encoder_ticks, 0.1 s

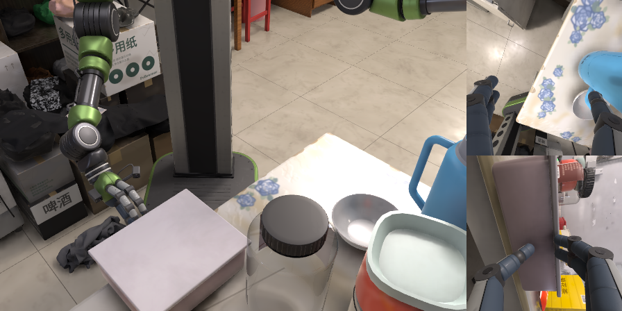R joints -2 16 53 46 -43 -70, 682 -52 61, 71 70 -8, 6 6 100, 28, tips 0 -23 146, 12 22 146, -12 22 147. L joints 52 43 63 39 -94 111, 531 686 248, 0 0 -100, 91 -41 0, 126, tips 0 75 145, 12 -74 147, -12 -74 147. Torso joints 685. Camera 1292 177 769, -76 -3 -65, -3 100 -1
2027,2229,2656,2568,1563,1249,28,0,-23,146,12,22,146,-12,22,147,2641,2541,2770,2491,977,3311,126,0,75,145,12,-74,147,-12,-74,147,685

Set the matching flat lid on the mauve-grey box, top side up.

2040,2200,2713,2530,1528,1280,45,0,-34,146,12,33,146,-12,33,147,2641,2540,2770,2491,977,3311,126,0,75,145,12,-74,147,-12,-74,147,685
